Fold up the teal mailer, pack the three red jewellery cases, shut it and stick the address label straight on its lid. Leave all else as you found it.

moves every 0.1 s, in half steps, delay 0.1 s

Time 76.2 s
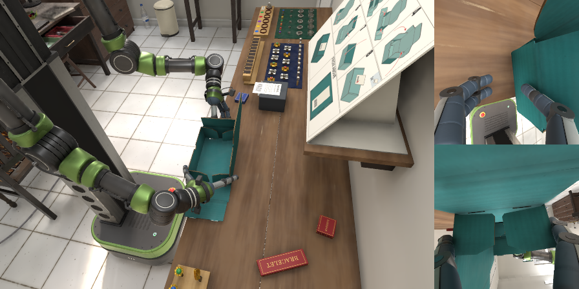C550 R480687375518547586402499520126t500405634i512575647m488584642e379627361 L493688435519584449465457417048t500533646i512468647m488468646e404627473

Rt500502501i500500499
Rt501501500i500501499
Lt500507500
Rt500501500
Lt500505501
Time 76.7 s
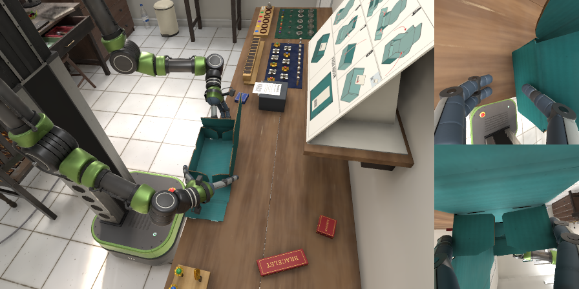C550 R480687375518547586402500520126t500405633i512576646m488584641e379627361 L493688435519584449465458417049t500535645i512468647m488468646e404627473

Rt500500499 Lt500505501
Lt500504501
Rt500499499m500498501
Rt500501500
Lt500503500
L498494507
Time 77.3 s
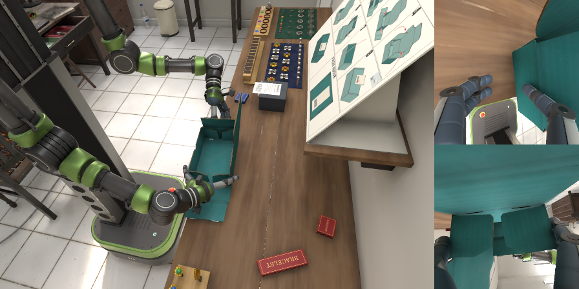C550 R480687375517547586402500520126t500403631i512576646m488584641e379627361 L493688434519584449465458417050t500535646i512468647m488468646e404627473

L503488528498498501500
Rt500501500 L506478551496498499500t500502500
L508466563494498500500
L507454561t500499500
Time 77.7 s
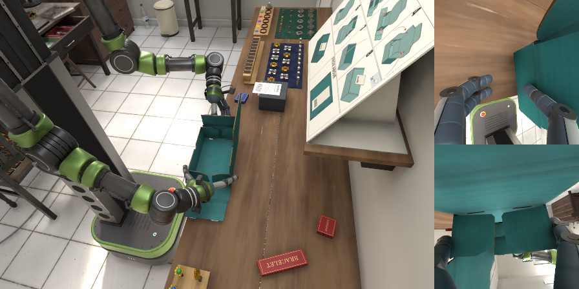C550 R480687375517547586402499520126t500406632i512576646m488584641e379627361 L493686438520583448465457417051t500537646i512468647m488468646e405627474

Rm500497501 L506442551494500502500t500498500
Rt500498499m500497502 L503442537t500497500
L500460521496502501500
hold
